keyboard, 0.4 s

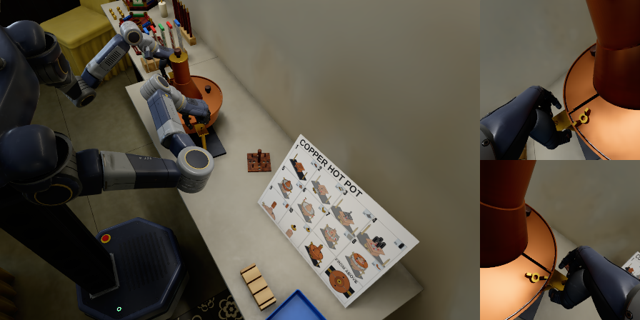R -153 795 791, 1 100 1, 91 -2 42, 29, tips 15 17 124, 15 78 125, 6 43 71, -10 41 61, -22 39 55. L -279 796 1077, 1 100 1, -91 2 -41, 30, tips 15 -16 124, 16 -77 125, 6 -45 69, -10 -40 61, -21 -39 56. Base. Camera 1741, 0 79 62, 100 1 0

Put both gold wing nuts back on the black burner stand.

R> a37 r24 w25 q7 thumb 0 0 1 middle 0 0 3 ring 0 0 3 little 1 -1 2 L> a7 r26 s42 q6 j1 middle 0 1 2 ring 0 0 1 little 0 0 1
